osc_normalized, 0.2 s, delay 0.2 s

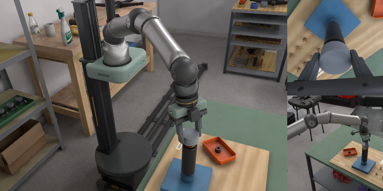R 616 -475 243, 15 -8 -99, 64 77 3, 54. Base. Camera 780 -1072 801, -40 74 -54, 89 45 -5

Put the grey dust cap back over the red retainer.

[0.002, 0.004, -0.034, 0.023, -0.020, -0.001, 0.18, 0.000, 0.000, 0.000]
